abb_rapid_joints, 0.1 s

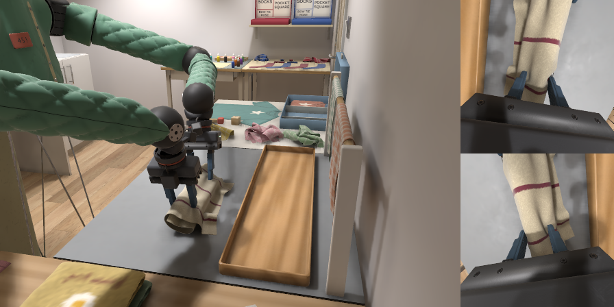R joints 91 63 -114 116 -97 55 -31, 669 -306 55, 9 23 -97, 99 -10 7, 41. L joints 70 19 -88 101 -111 74 -14, 685 -159 55, 5 -25 -97, -99 10 -7, 42. Torso joints 716. Base. Camera 875 -1063 494, -11 92 -38, 99 12 -1
T_ROB_R: MoveAbsJ [90.6,63.0,-114.4,116.1,-97.4,54.5,-31.1], vmax, fine, tool0;
T_ROB_R: g_MoveTo 41.4;
T_ROB_L: MoveAbsJ [69.8,19.3,-88.4,101.4,-110.7,73.7,-14.0], vmax, fine, tool0;
T_ROB_L: g_MoveTo 41.7;
Set_torso [715.9];
Set_base [0.0,0.0,0.0];

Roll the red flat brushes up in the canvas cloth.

T_ROB_R: MoveAbsJ [91.3,63.6,-113.7,116.5,-96.4,55.5,-31.6], vmax, fine, tool0;
T_ROB_R: g_MoveTo 36.1;
T_ROB_L: MoveAbsJ [70.5,19.1,-87.8,101.6,-110.0,74.4,-13.8], vmax, fine, tool0;
T_ROB_L: g_MoveTo 36.4;
